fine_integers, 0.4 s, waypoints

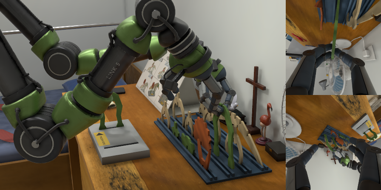R 537 -298 292, 22 46 -86, -68 70 20, 80, tips 0 -49 145, 12 48 147, -12 48 147. L 694 -128 186, 0 -67 -74, 100 0 0, 1, tips 0 9 145, 12 -9 147, -12 -9 146. Base. Camera 206 -1095 593, 25 91 -32, 96 -28 -4
53725,-29766,29178,-9471,25336,5175,7991,0,-4895,14546,1151,4806,14696,-1151,4806,14696,69401,-12833,18554,17866,17922,-6895,88,0,910,14477,1151,-893,14658,-1152,-885,14625,0,0,0

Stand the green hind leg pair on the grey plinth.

53731,-29777,29173,-9469,25334,5181,8031,0,-4922,14580,1151,4842,14695,-1151,4842,14695,67197,-11604,29659,15923,18851,-5836,0,0,-248,13898,1152,43,14234,-1151,38,14217,3,-12,-3
